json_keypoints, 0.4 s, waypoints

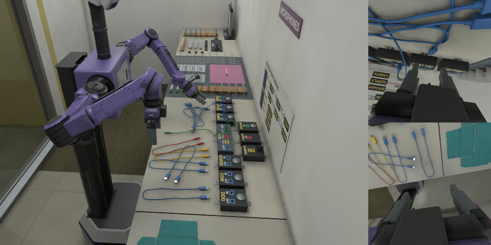R 346 -428 330, 0 0 -100, 0 -100 0, 94. L 533 320 70, 76 -4 -64, 5 100 0, 50. Base. Camera 508 -1311 951, -5 84 -54, 100 6 0
{"right": {"points": [345.4, -428.4, 450.5, 345.6, -371.5, 330.4, 345.7, -485.5, 330.5]}, "left": {"points": [441.3, 325.3, 146.9, 534.8, 355.0, 69.6, 531.0, 285.4, 69.7]}, "base": [0.0, 0.0, 0.000]}

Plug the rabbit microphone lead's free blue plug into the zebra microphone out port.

{"right": {"points": [345.5, -428.6, 450.3, 345.7, -371.7, 330.2, 345.8, -485.7, 330.3]}, "left": {"points": [448.8, 338.3, 135.3, 543.3, 346.5, 57.8, 534.5, 297.6, 57.7]}}
